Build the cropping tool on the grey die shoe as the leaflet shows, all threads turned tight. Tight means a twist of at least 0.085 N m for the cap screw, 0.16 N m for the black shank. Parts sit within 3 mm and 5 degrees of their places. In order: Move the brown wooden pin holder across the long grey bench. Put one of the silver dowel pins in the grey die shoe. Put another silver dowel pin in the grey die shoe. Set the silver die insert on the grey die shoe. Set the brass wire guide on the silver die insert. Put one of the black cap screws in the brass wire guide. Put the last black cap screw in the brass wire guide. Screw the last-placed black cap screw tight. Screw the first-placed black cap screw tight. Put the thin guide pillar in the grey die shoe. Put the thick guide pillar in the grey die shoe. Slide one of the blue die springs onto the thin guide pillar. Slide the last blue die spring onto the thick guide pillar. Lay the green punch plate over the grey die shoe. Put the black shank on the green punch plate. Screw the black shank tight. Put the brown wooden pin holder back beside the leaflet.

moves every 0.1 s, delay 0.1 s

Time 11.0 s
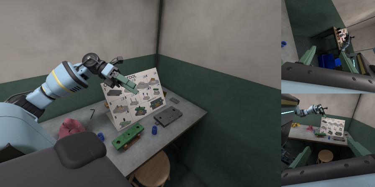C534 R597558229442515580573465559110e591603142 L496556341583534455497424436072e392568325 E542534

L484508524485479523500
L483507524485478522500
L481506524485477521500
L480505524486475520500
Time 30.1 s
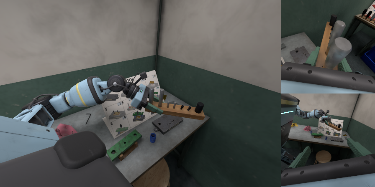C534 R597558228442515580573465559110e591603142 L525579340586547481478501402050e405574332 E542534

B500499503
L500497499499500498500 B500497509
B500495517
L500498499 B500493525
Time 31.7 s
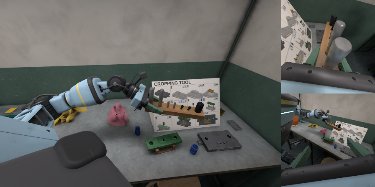C534 R597558229442515580572465559110e591603142 L525579340586546481478500402050e405575332 E542534

B501477582
B500477582
B500477582
B500477580
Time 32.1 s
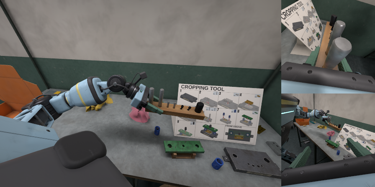C534 R597558229442515580572465559110e591603142 L525579340586546481478500402050e405575332 E542534

B500478578
L501498500499501499500 B500479575
B500480571
B500482566
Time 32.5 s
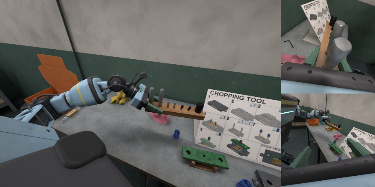C534 R597558229442515580572465559110e588603140 L525579340586547480477500403050e408575335 E542534

L500498500500499499500 B500483561
B500484555
B500486549
B500488543
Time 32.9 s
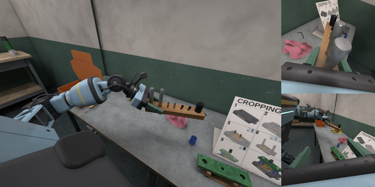C534 R597558229442515580572465559110e589603141 L525579340586547481478500402050e407575334 E542534

B500490535
B500492528
B500495520
B499497513
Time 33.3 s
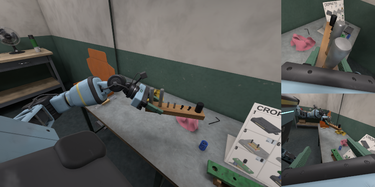C534 R597558229442515580572465559110e590603142 L525579340586547480478500402050e406575333 E542534

hold
hold
hold
hold
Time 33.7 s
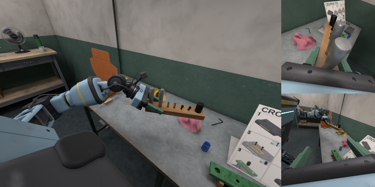C534 R597558228442515580572465559110e591603142 L525579340586547480478500402050e406575332 E542534

hold
hold
L499498500 E498501
E485501
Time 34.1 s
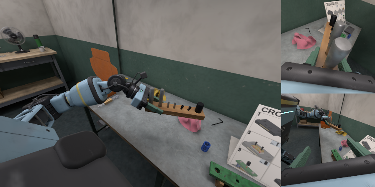C534 R597558229442515580572465559110e591603142 L524579340586547481478500402050e405575332 E542534

E460503
L500498499 E427505
E396507
E370509
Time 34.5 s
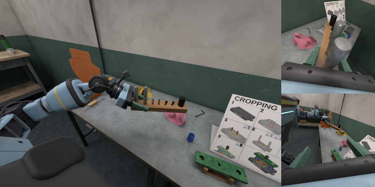C535 R595558248427515567560465572110e606603162 L502579342588547498497500400050e387574312 E531535

E354510
E348510
E354510
E370509
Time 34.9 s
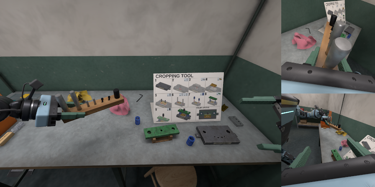C538 R560557306401515504499465594110e624602247 L428578318569547555563500422050e359573220 E491537

E396507
E429505
hold
hold
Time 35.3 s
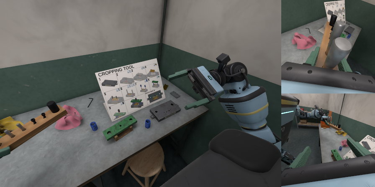C539 R529556323406515469466465587110e609601290 L401577288545547576586500449050e371573172 E470539

hold
hold
hold
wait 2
L507502502501502499500
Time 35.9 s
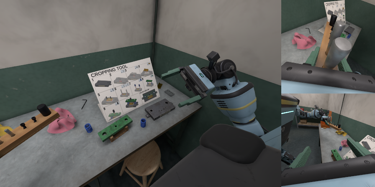C539 R526556324407515466463465586110e607601293 L399577285543547577588500452050e373573168 E468539

L515508504501504499500
L525515507502507500500
L532519509502509500500
L537522510502511499500
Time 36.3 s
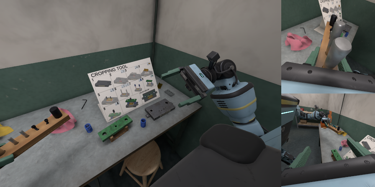C539 R526556324407515466463465586110e607601293 L407583287549547574584500445050e374577171 E468539

L539523510502512499500
L540524510502512499500
L540524510502511499500
L539525510501511499500
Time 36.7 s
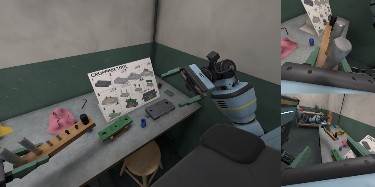C539 R526556324407515466463465586110e607601293 L424594291561546565573501431050e377587181 E468539

L538525510501511499500
L537525510502511499500
L534527508502510499500
L527527506501508499500
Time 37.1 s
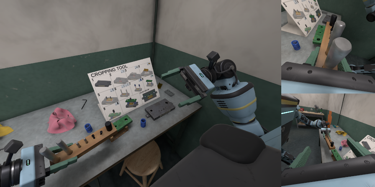C539 R526556324407515466463465586110e607601293 L442608296572546552558501419050e385599194 E468539

L520526505501506499500
L514525503501504499500
L509524501501502499500
L506523501501501499500
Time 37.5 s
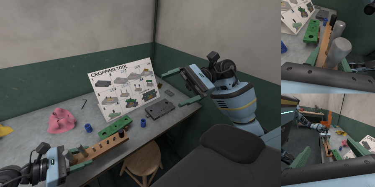C539 R526556324407515466463465586110e607601293 L449620297575546547553501415050e390605197 E468539

L504523501501501499500
L502521500
L501516500
L500507500
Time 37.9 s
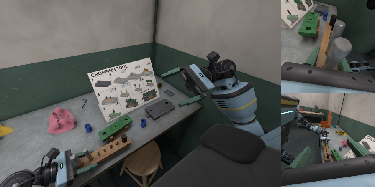C539 R526556324407515466463465586110e607601293 L450630298576546547552502415050e394608197 E468539

hold
hold
L500498499500500498500
hold
hold
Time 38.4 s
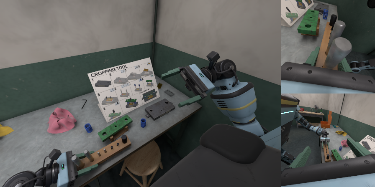C539 R526556324407515466463465586110e607601293 L450631298576546547552501415050e394608196 E468539

hold
hold
L501497500
hold
L500497500
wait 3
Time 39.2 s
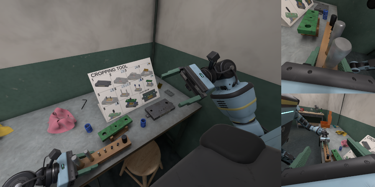C539 R526556324407515466463465586110e607601293 L450630298576546546552501415050e394608197 E468539

L500499500
L500501500
L501503499
L501504499
L500504500
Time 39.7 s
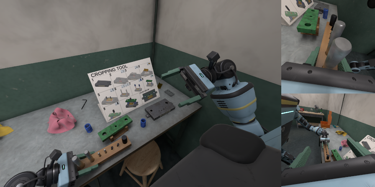C539 R526556324407515466463465586110e607601293 L450632298576546546552501415050e394608197 E468539

L500503500
L500503500
L500503500
L500502499
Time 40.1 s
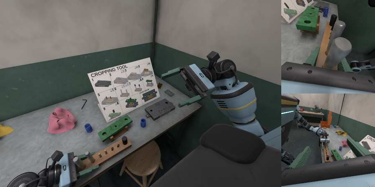C539 R526556324407515466463465586110e607601293 L450634298576546546552500415050e395609197 E468539

hold
L500499499
hold
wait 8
L500500500500500500518
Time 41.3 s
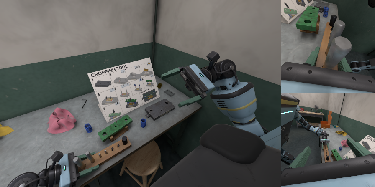C539 R526556324407515466463465586110e607601293 L450634298576545547552500415050e395609196 E468539

hold
hold
hold
hold
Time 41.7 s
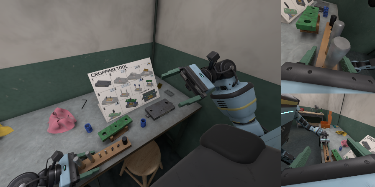C539 R526556324407515466463465586110e607601293 L450634298576546547552500415068e395609197 E468539

hold
hold
hold
L500501500
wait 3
R490508497499503496460 L493494496
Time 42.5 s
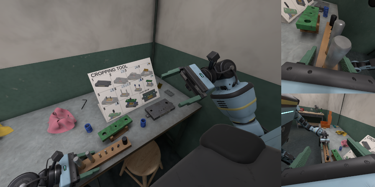C539 R526556324407515466463465586110e607601294 L450634298576545547552500415068e395609197 E468539

R479517494498506491460 L486488491
R467527490497510486460 L479482487
R458535488497513482460 L475478484
R455537487497514480460 L467473481498496501500
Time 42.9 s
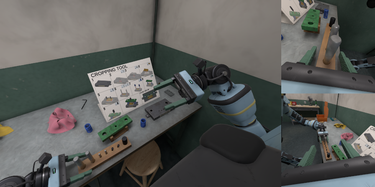C539 R515566321407528476468474591068e609599293 L443628294576545547552501415068e392606193 E468539

R455538487496514480461e494484523 L459470478495492503500
R457536487496514481500e477495528 L456475478491485504500
R458535487497514482500e462503530 L455481480488478505500
R458536487497514481500e447510529 L454484480486473506500
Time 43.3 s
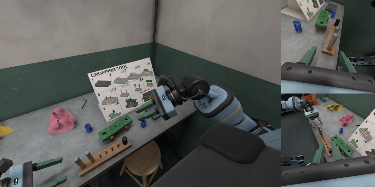C539 R493584315418557493483489598022e602594305 L423616284561556556570495429068e380591177 E468539

R456537486496514480500e431516526 L451484479484471508500
R454538485496515479500e421517520 L448484478483470508500
R454539485496515479500e418515511 L447485477483469508500
R456537485496515479500e423510502 L449484477484470508500
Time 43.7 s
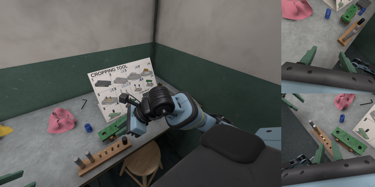C539 R474601309439579503503498600022e571601314 L401609275526576560595493468068e374573166 E468539

R458538484496514480500e428504497 L451484476484470507500
R468534487497511485500e450500497 L458486479486475506500
R483530493499506491500 L470491484489482505500
R494519498 L483494491494489503500
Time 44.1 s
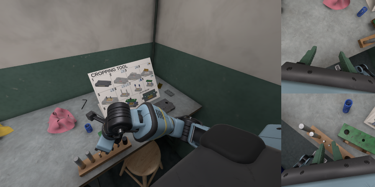C539 R460617304459591508518500598022e549603313 L383603266498588548600500506068e372566165 E468539

R499508499
hold
R500500500
hold
hold
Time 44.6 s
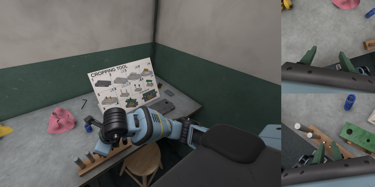C539 R460619304460591508518499598022e549603312 L381602265495589546600500510068e372565165 E468539

R504508501499501499500 L500500500
R507516501499501498500
R505520500
R501520500
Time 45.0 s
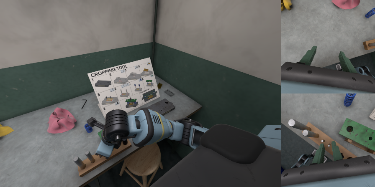C539 R462624304461592507519500598022e552605311 L381602265495589546600500509068e372565165 E468539

R500516500
R500509500
R500503500
R500501500
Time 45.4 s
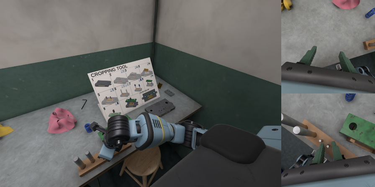C539 R462629304461592508519500598022e554607310 L381602265495589546600500509068e372565165 E468539

hold
R500500500500500500478
hold
hold
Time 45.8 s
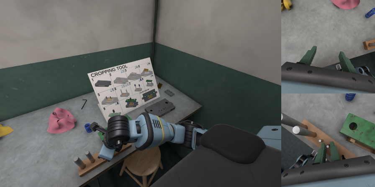C539 R462629304461592508519500598008e554607310 L381602265495589546600500509068e372565165 E468539

hold
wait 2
R500488500
R502475502500501500500
R508463508500503500500e497481516
